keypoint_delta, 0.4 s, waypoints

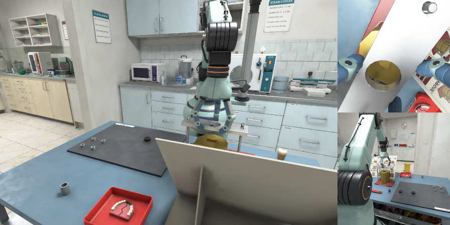R 137 210 489, 0 100 -1, -41 -1 -91, 64, tips 0 -47 147, 30 20 146, -31 20 146. Base. Camera 1262, 0 32 95, 100 0 0

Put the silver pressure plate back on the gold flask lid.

R501499504494500485506500513t500512498i497493498m503492499 B500500500
